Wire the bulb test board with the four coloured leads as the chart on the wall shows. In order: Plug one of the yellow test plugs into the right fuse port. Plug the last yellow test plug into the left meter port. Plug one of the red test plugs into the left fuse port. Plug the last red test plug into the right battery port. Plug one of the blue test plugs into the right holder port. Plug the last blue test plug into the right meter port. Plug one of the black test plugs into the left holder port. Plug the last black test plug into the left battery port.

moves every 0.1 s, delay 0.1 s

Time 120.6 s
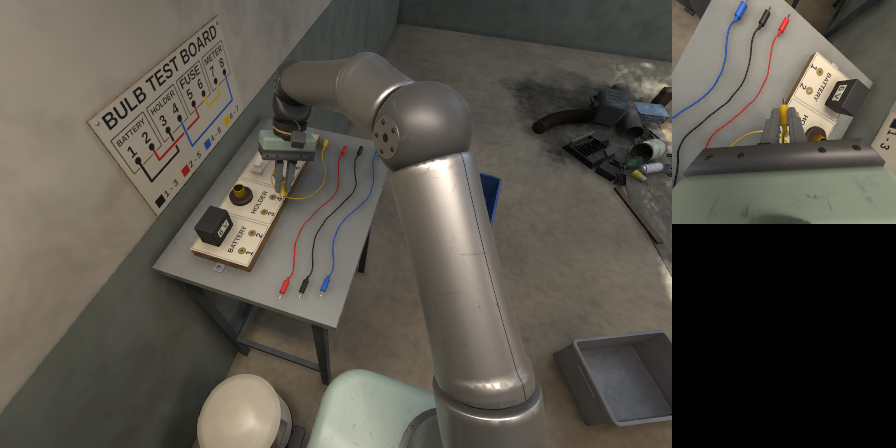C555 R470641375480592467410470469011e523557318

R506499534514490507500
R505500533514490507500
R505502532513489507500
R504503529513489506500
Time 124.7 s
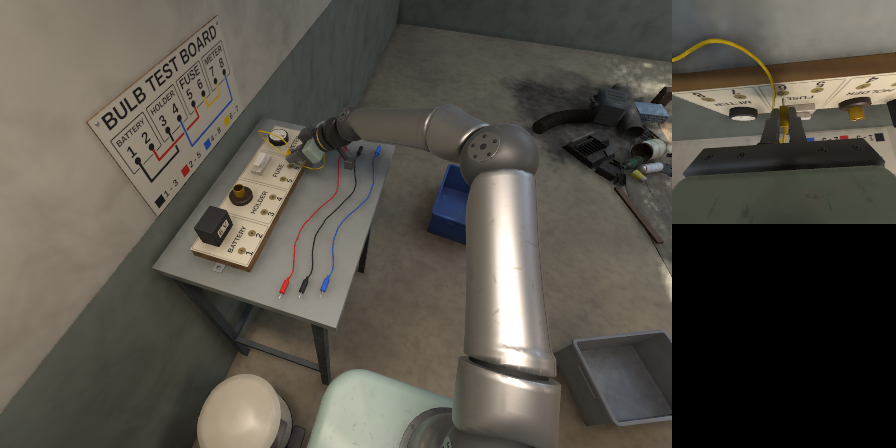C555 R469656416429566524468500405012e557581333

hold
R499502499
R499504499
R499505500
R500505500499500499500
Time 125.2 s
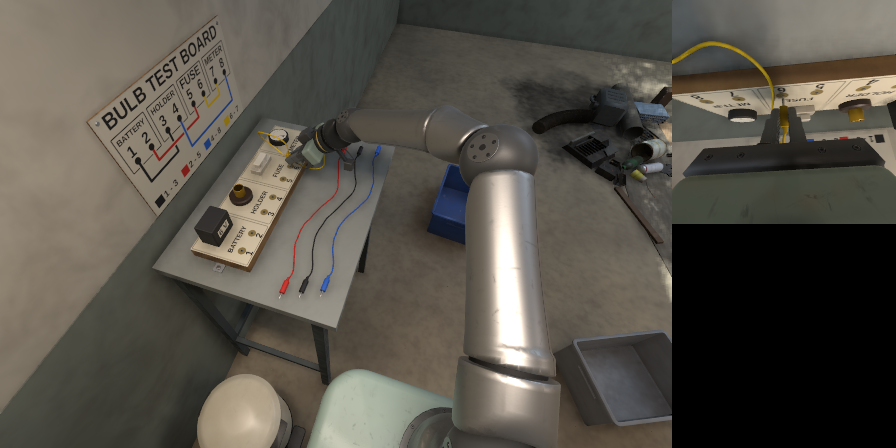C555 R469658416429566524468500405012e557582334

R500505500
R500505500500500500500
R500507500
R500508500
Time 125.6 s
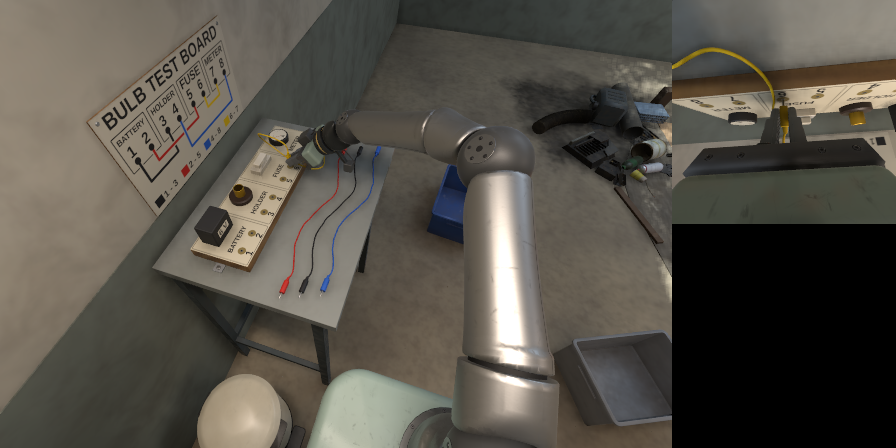C555 R469659416429566524468500405012e557583334

R500509500
R500510500
R500510500
R500512500
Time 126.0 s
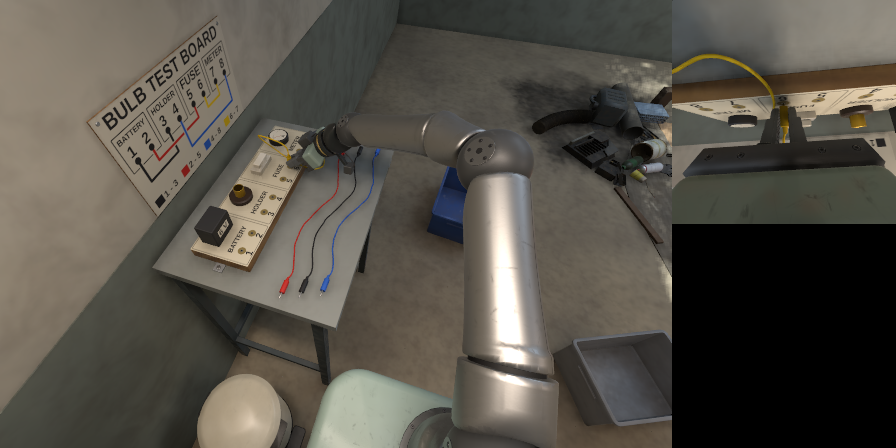C555 R469661417429566524468500405012e557584335

R500514500
R499516500
R499516500
R500501501500500499500
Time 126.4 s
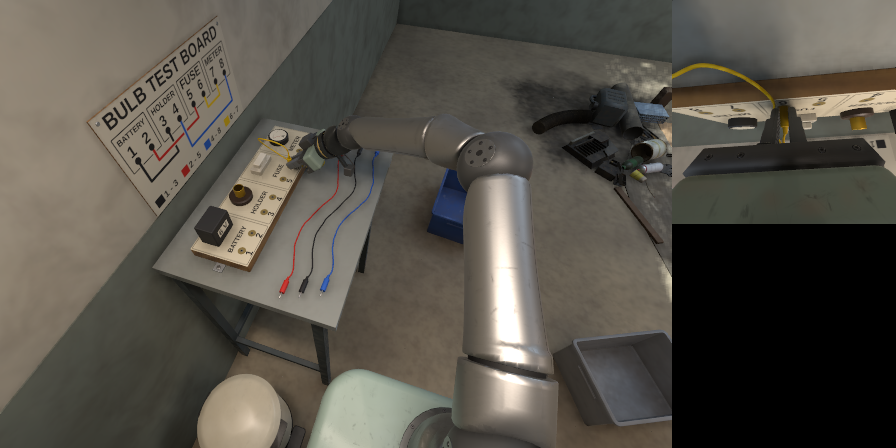C555 R469662417428565525468500405012e557586335

R500501500499500499500
hold
hold
hold
hold
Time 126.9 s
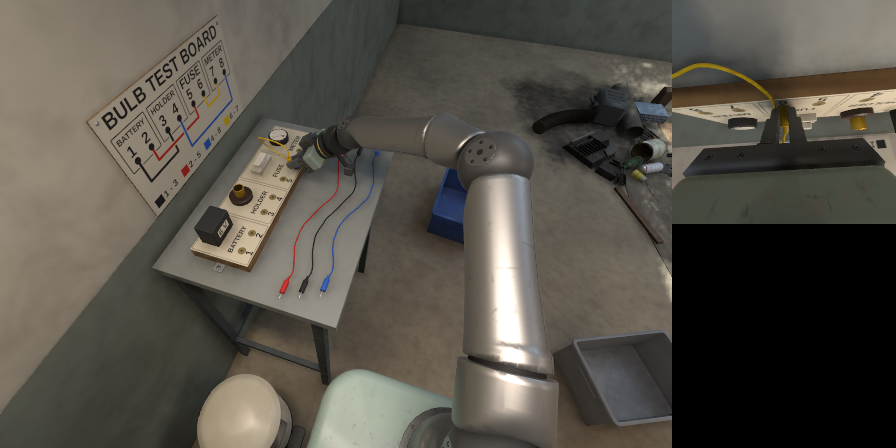C555 R469662416428565524468500405012e558585335

R500500500499500498500
R500499500
hold
hold
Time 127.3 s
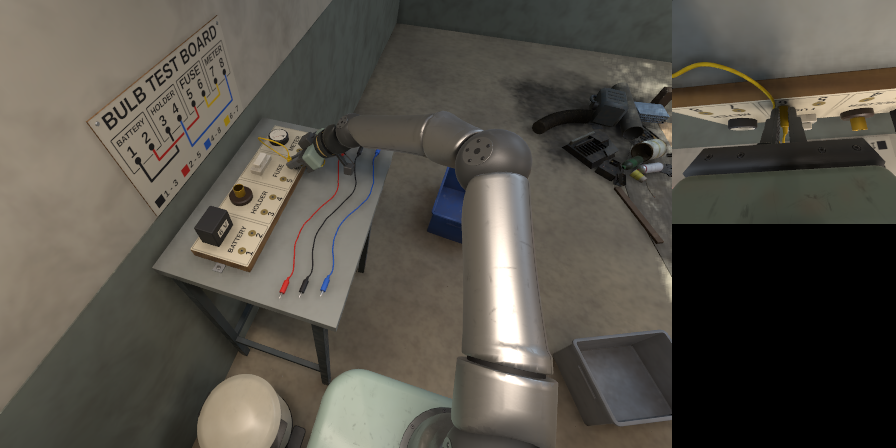C555 R469662416429567524468500405012e557584335

R500499500500500500516
hold
hold
hold
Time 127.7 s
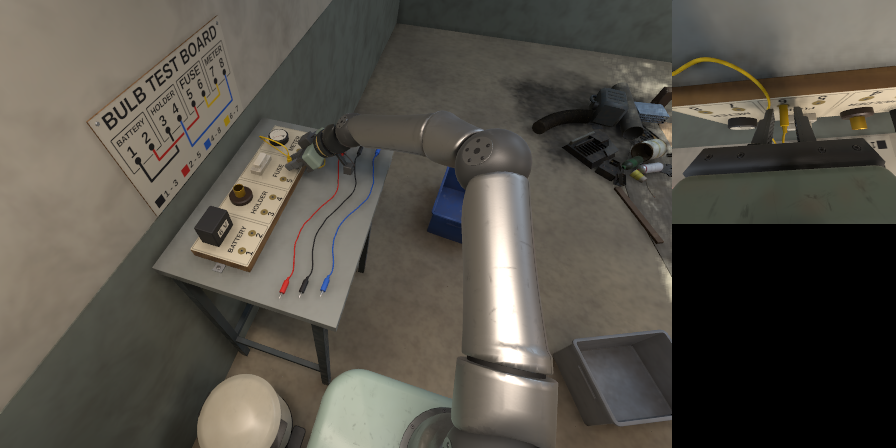C555 R469662416429567524468500405028e557584335

R503496499
R509489497
R514482495502498498500
R517476494504495495500
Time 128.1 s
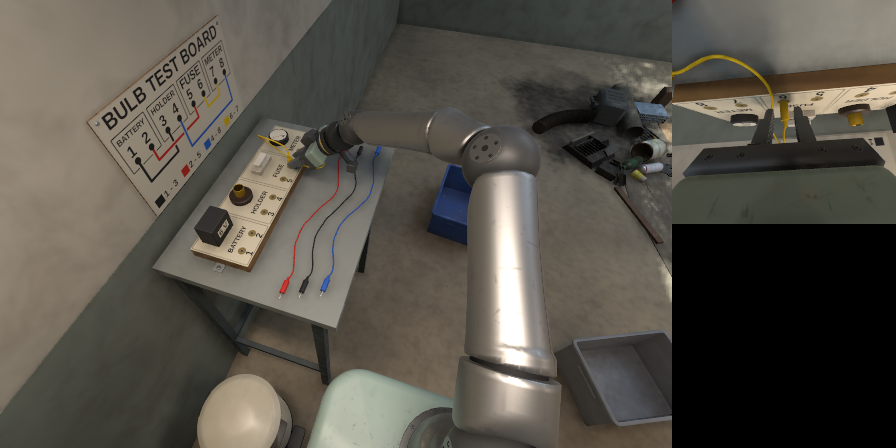C555 R471658415430567524468500405028e558582334

R517476496506492491500
R513482498507490489500
R509487499508490488500
R508488500509490488500
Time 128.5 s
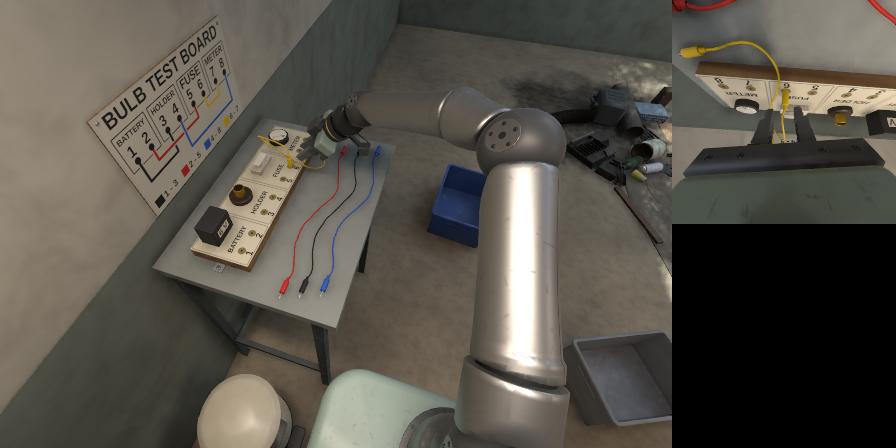C555 R478649414437574523481514403028e559572329

R507489501509490488500
R507491502508490487500
R506492502508490487500
R506492503508490488500
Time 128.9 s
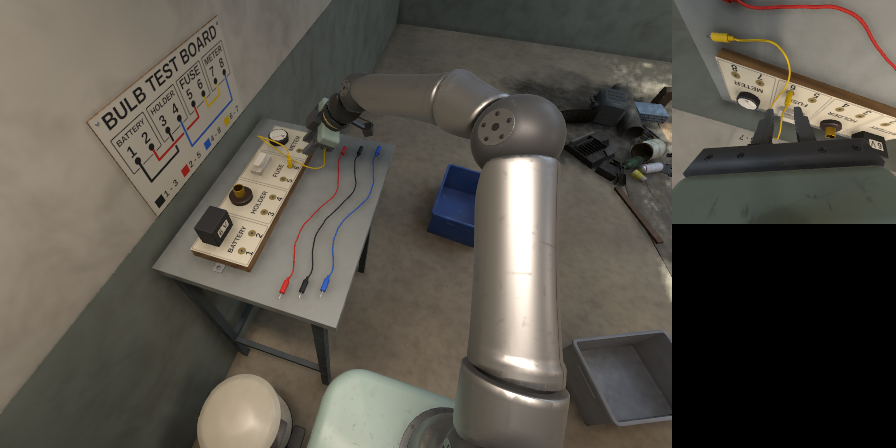C555 R481644414448582524501528404028e554566327

R506494504508490488500
R506494505508490488500
R505495505508490488503
R505497506509490488500
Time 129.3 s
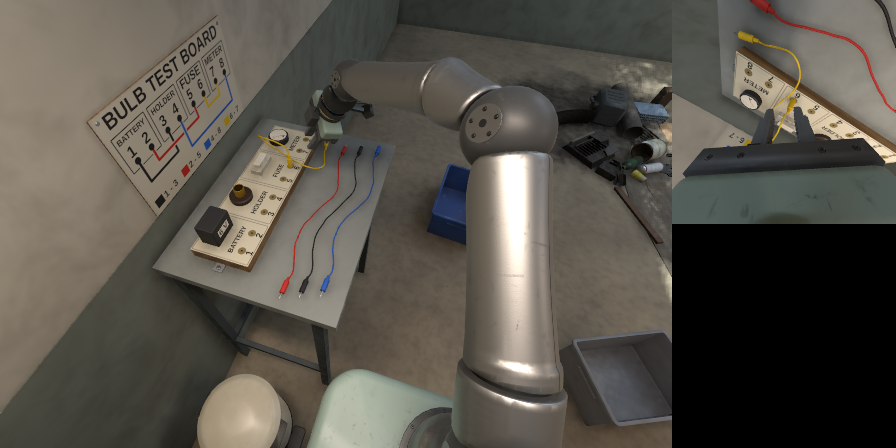C555 R484641416460587527522538410028e549562325

R504497507509489488500
R505498508508490487500
R505499508508490488503
R504500508509490488500
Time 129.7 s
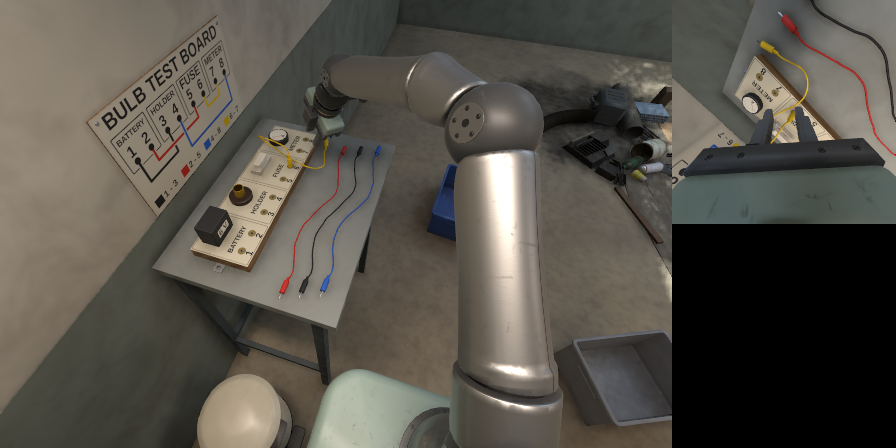C555 R486640419472590533544543421034e544561324

R504501509509490488500
R503502509508490488500
R505503510508490488500
R504504510509490488500
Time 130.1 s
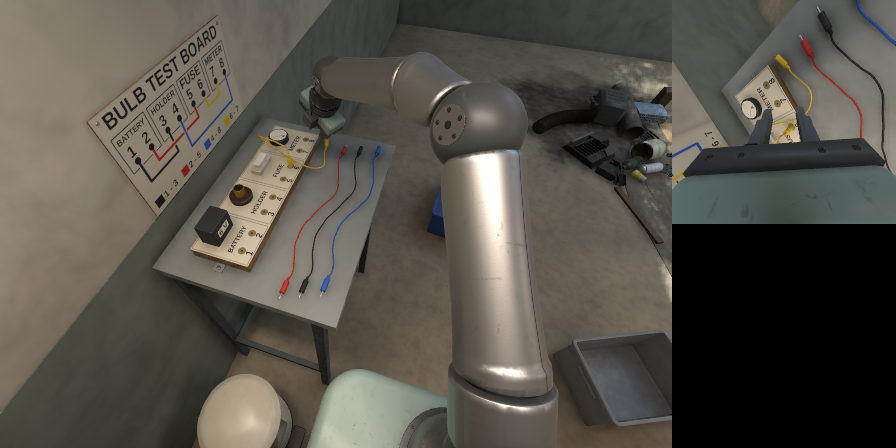C555 R488641423483589542563542435034e540560324

R504505510509490488503
R503505510508490488500
R504506510508490488500
R503507511509490488500
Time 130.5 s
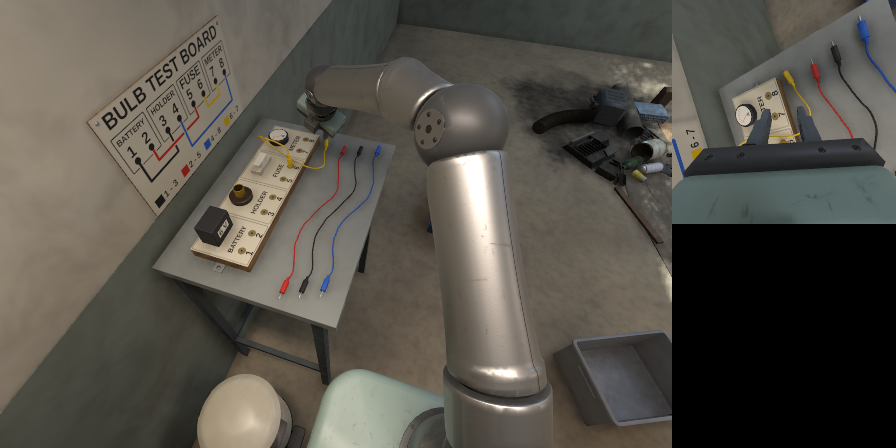C555 R490643428492586551580536452037e535561324

R504508511509490488500
R503509510508490488500
R503509510508490488500
R502509510509490488500
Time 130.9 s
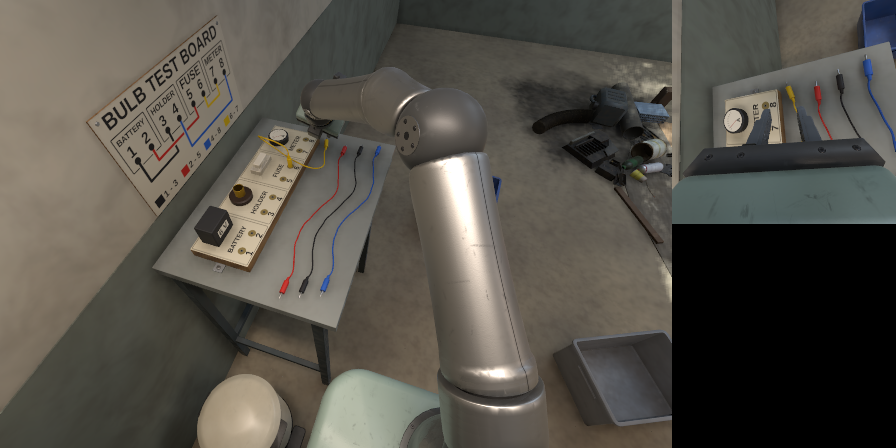C555 R491647433499579561592525470037e530562324

R502510510509490488500
R502510510509490488500
R503511510508491488500
R502512509507492489500
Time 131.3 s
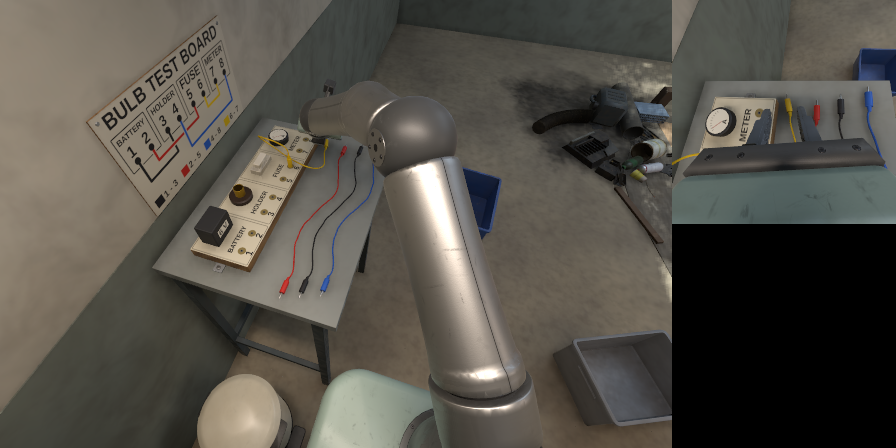C555 R492651437502570571599510487037e522564323

R501512509506494492500
R500512508504496496500
R500510506
R501504503
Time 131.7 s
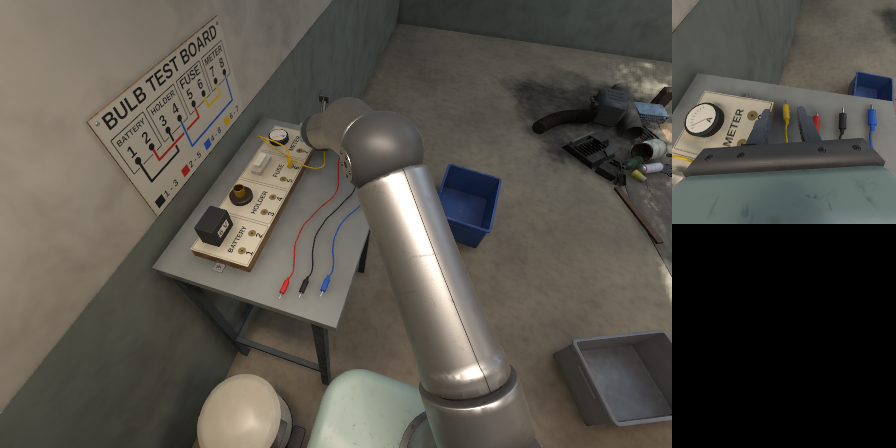C555 R493657441503565576600500496037e514569324

R500501501500500500500
R500500500
hold
R500504503500500500484
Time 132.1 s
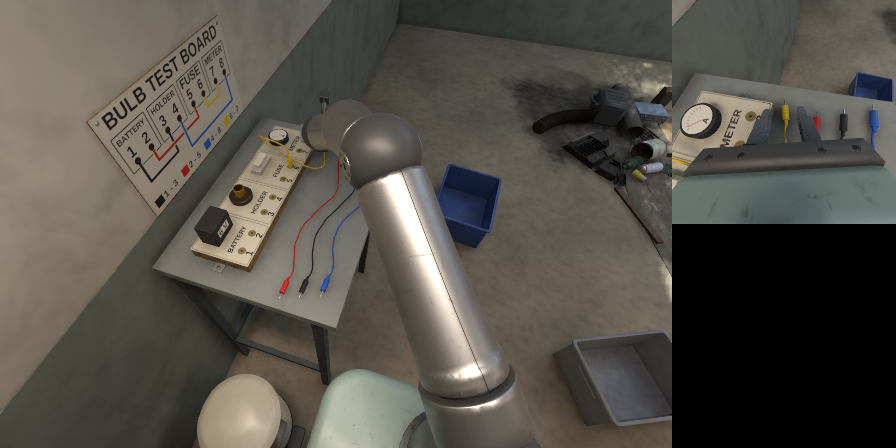C555 R493658441503565576600500496037e514570324

R501513510
R501520513
R501524511
R501521508
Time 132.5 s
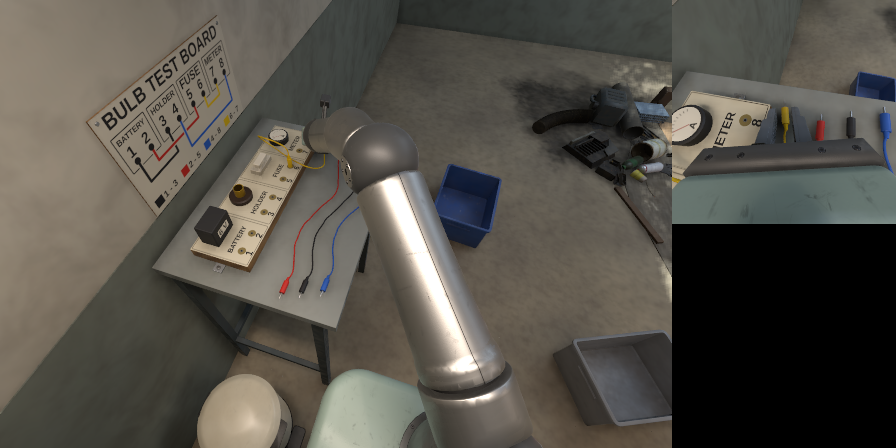C555 R493664445503565576600500496021e514576327

R501516505
R500509502
hold
hold
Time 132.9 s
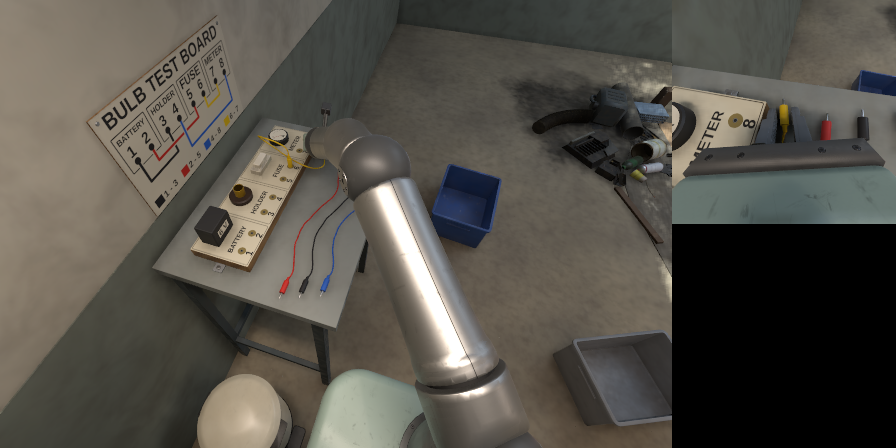C555 R493670447503565576600500496021e514583330

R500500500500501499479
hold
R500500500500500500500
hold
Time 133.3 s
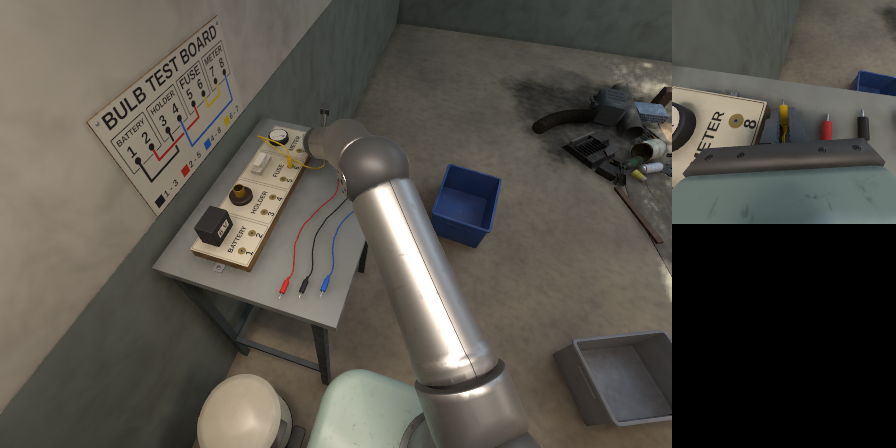C555 R493670447504564576600499495012e513583330

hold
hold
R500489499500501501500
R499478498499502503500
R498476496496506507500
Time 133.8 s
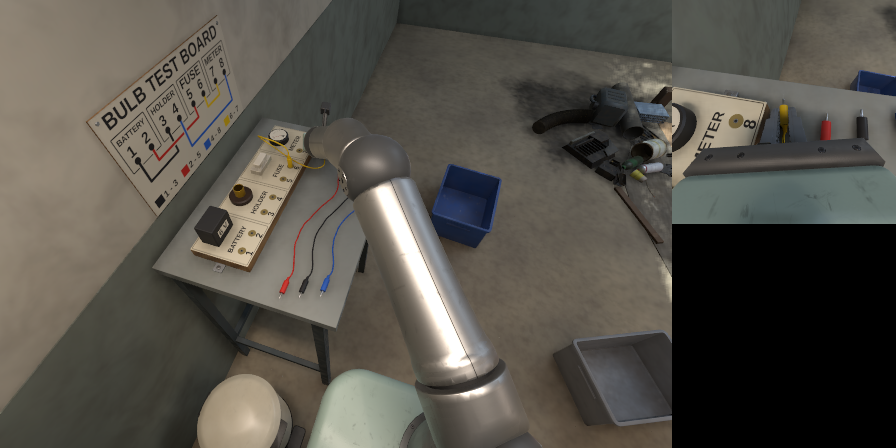C555 R493668447504564576600500495012e514582329

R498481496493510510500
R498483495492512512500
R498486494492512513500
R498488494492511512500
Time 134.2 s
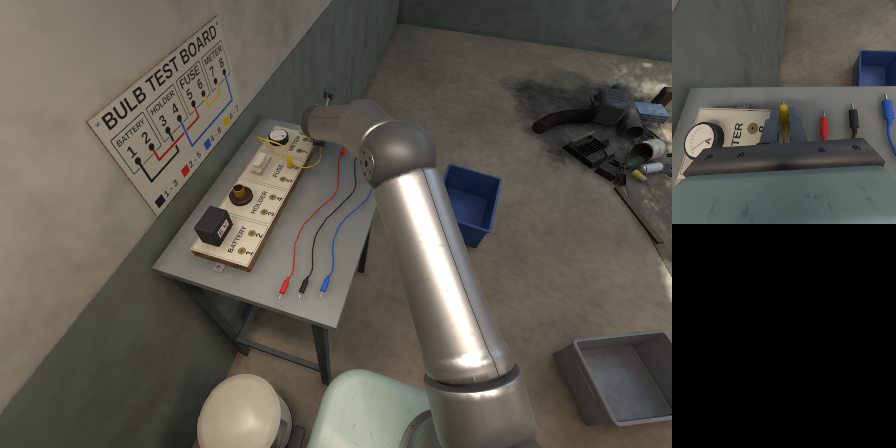C555 R492659445504571570597513480012e522577330

R498490494492511512500
R497490494493512512500
R497491494493512512500
R497492493492511512500
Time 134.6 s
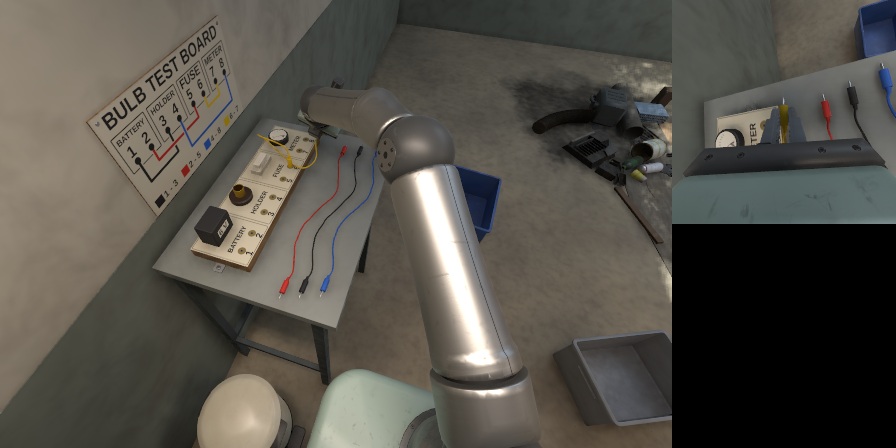C555 R491654443502580560588527461011e527576330

R497493492492511512500
R497493492492512512500
R497494493492512512500
R496495493493512512500
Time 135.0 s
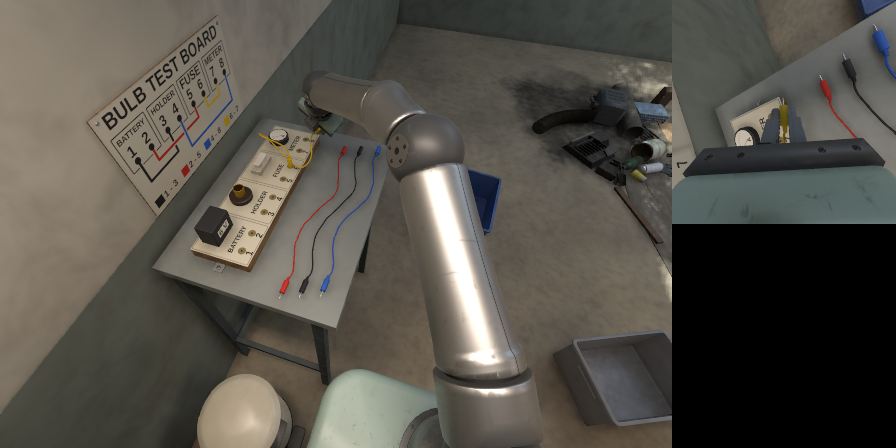C555 R490650439496586551573537443011e530575331

R495496493493512512500
R496496494492511512500
R496497494492511513500
R495498494492512512500
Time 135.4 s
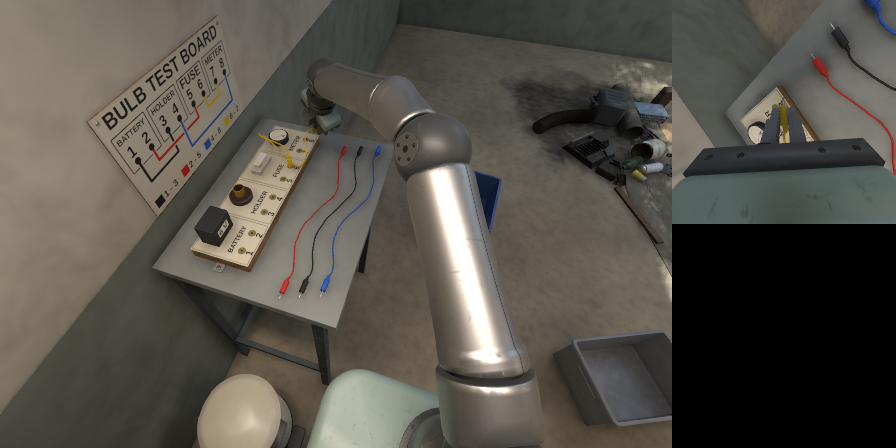C555 R488648436488590542554541426011e532576332

R494498494492512512500
R493500495493511512500
R494500496493511512500
R494500496492511512500
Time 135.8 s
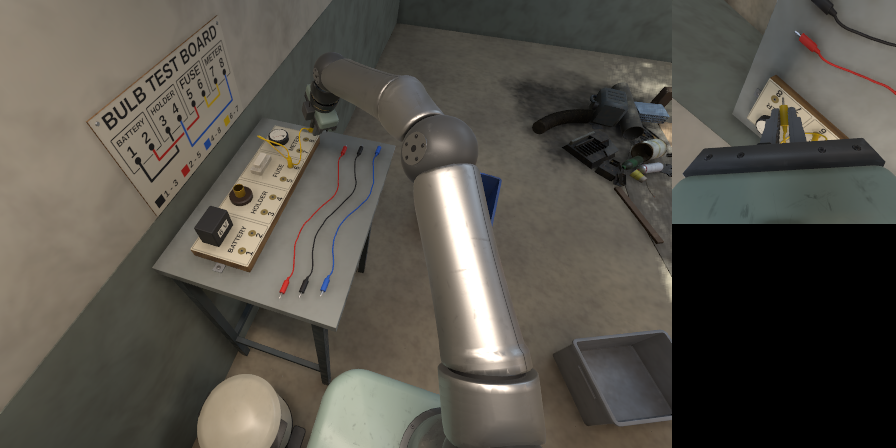C555 R486648434477591534531540414011e535577332

R494501497492512512500
R492502497493512513500
R492503498493511512500
R493503499492511512500
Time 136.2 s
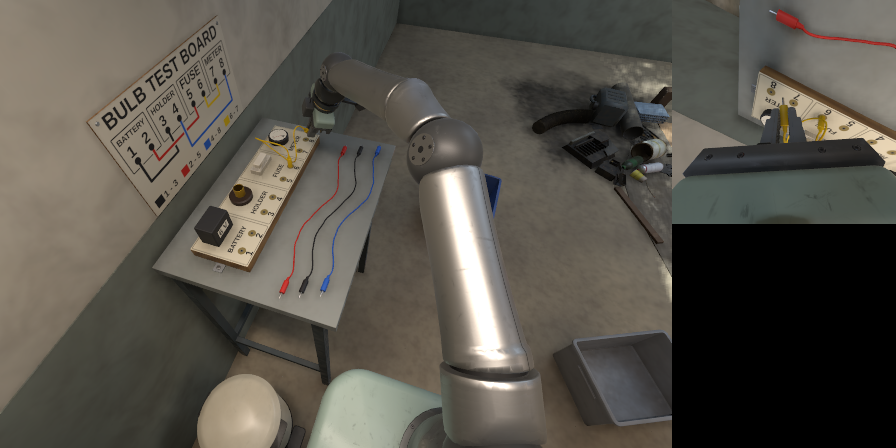C555 R482648432466589529507533406011e538579334

R492504499492512512500
R492504499493512512500
R492505499493511512500
R493506501493511513500
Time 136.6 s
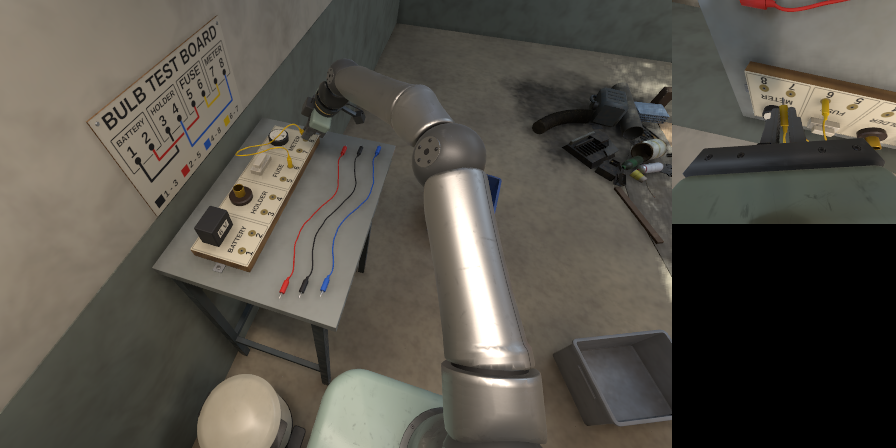C555 R479650432454585526484521403011e540582335

R493507501492511512500
R493507501493511511500
R494508501495509509500
R496509501497505506500
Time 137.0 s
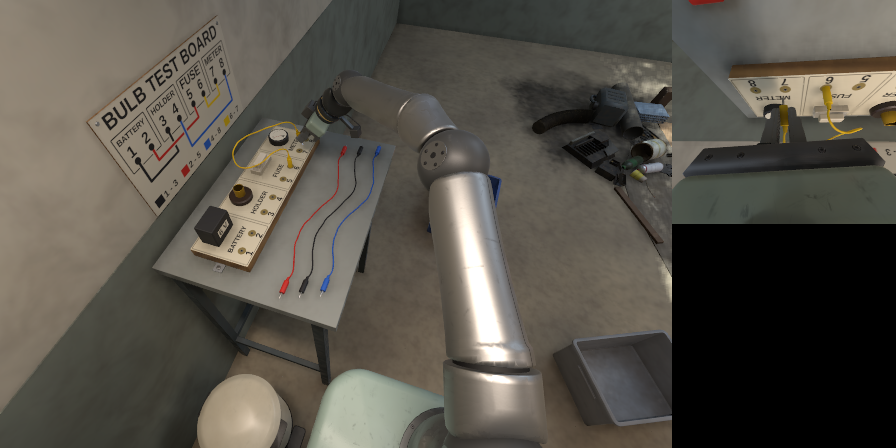C555 R476653432444579526465506406011e543586336

R497509500498502503500
R498505500
hold
R500500500
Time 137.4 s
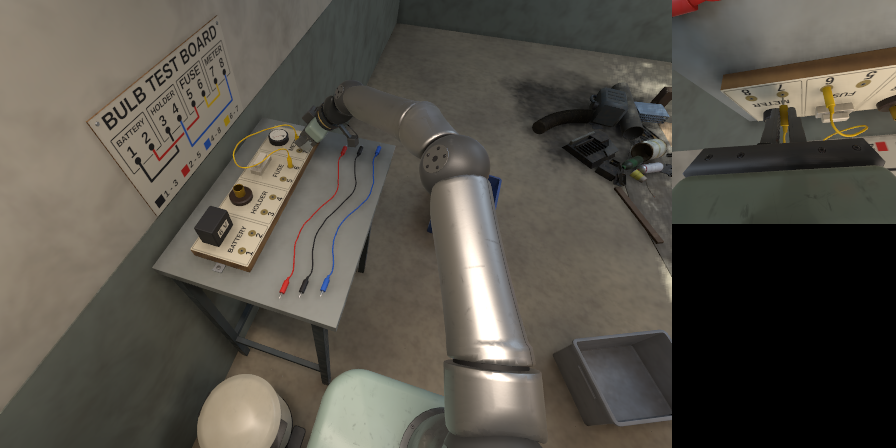C555 R474656432440576526460500408011e544589337

hold
hold
hold
hold
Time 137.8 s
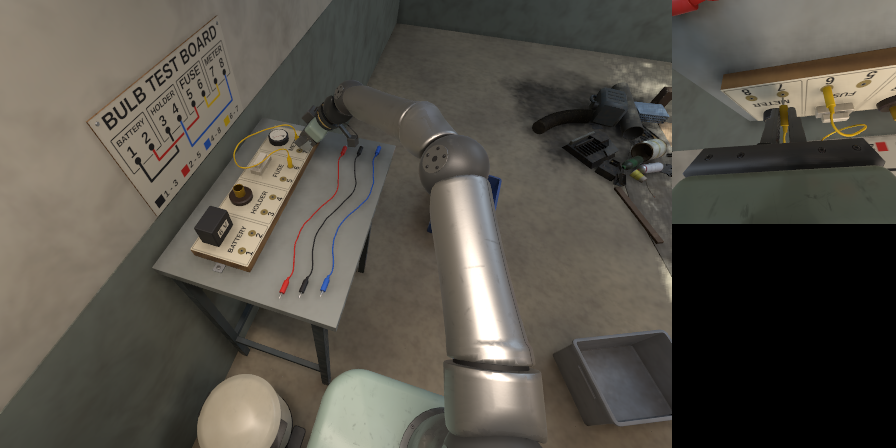C555 R474656432440576526461500408011e544589337

R500500500502500505500
R500500500504500510500
R502500500504500510500
R501500500503500508500
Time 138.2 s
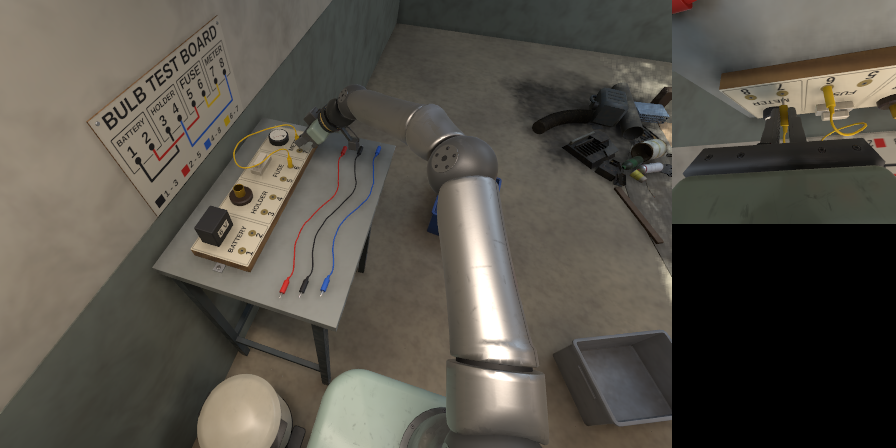C555 R474656432435571528460500408011e549590337

hold
hold
hold
hold
